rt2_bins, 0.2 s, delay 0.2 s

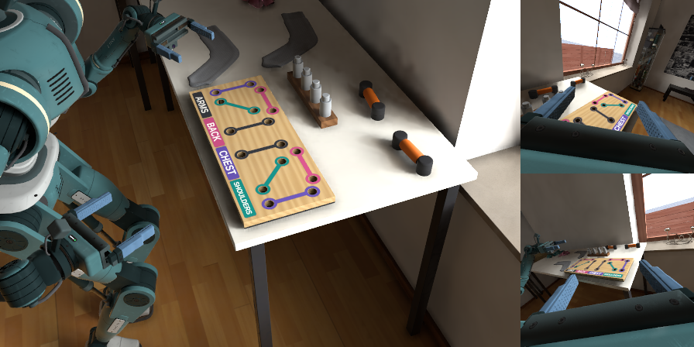R 285 -390 255, 71 70 -10, 69 -72 -5, 110. L 404 171 260, 72 -68 -10, -69 -72 -5, 110. Base. Camera 517 -1080 983, 2 72 -69, 100 -8 -6

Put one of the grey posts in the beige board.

0 128 128 128 128 128 128 0 128 128 128 128 128 128 0 132 116 125
